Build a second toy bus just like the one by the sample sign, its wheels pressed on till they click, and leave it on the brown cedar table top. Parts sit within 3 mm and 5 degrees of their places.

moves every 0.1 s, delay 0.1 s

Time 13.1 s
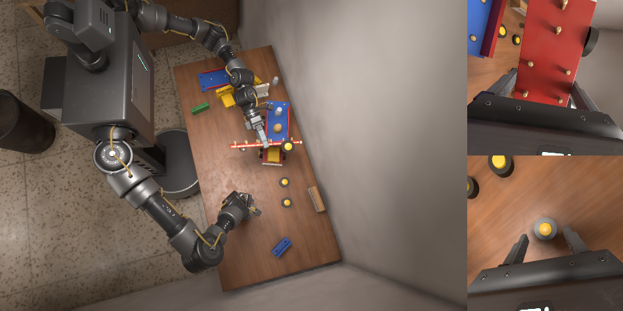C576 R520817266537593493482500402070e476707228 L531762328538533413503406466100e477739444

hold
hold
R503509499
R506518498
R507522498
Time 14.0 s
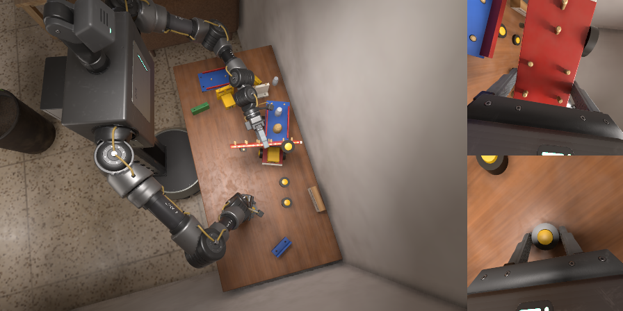C576 R523825265537593493482500402051e477712232 L532762328538533413503406466100e477739444

R499500500500500500490
R500500500500500500490
R500500500500500500490
hold
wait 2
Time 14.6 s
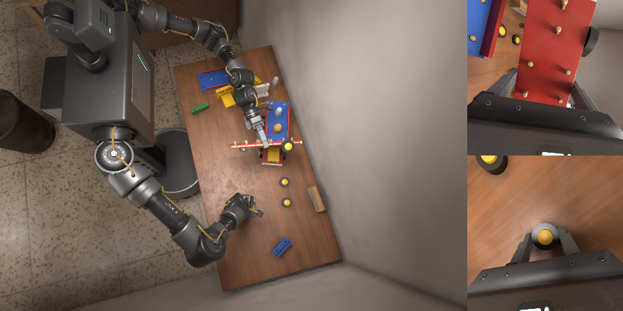C576 R523825265537593493482500402051e477712232 L531762328538533413503406466100e477739444

R499487501 L499512504
R499472502500501500500 L499521507
R499453505501503500500e499470488 L499509503
R498441509501505501500 L500485496
R496433512502506502500 L500478494
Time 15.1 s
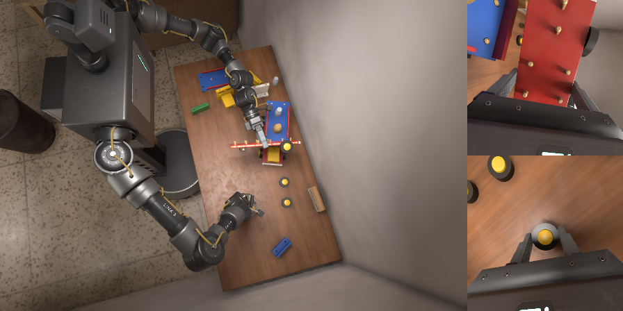C576 R523813266537593493480501402051e477703228 L532766329538533413503406466100e476741444

R496431514502507502500
R496432515503508502500
R496431517504508503500e507459500
R495431518505508503500e505457503
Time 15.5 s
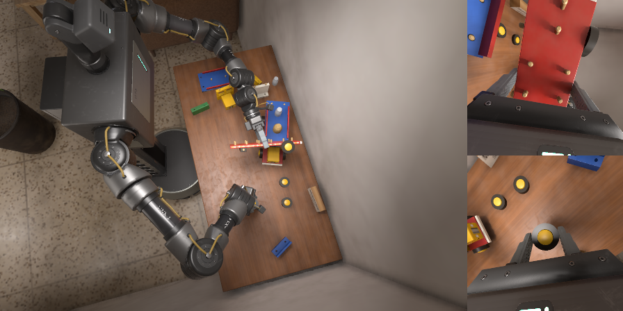C576 R521787272535594494471504404051e477689226 L532762327538533413503406466100e477739444

R495430519506508502500e503458503
R494432521507508502500e501460504
R494434524508508502500e500453507
R493437531509508502500e502451513
